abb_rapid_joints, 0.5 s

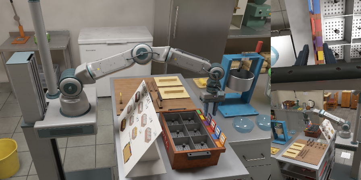R joints 0 64 -32 46 21 73 71, 742 -172 174, 0 -15 -99, -100 3 -1, 34. Torso joints 605. Base. Camera 228 -1004 859, 13 84 -52, 99 -15 1
MoveAbsJ [0.0,63.5,-31.8,46.0,20.9,73.0,70.8], vmax, fine, tool0;
g_MoveTo 33.9;
Set_torso [605.3];
Set_base [0.0,0.0,0.0];

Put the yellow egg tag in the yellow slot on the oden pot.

MoveAbsJ [-12.3,50.6,-35.1,69.4,20.9,65.7,71.2], vmax, fine, tool0;
Set_torso [604.2];
Set_base [0.1,0.0,0.0];
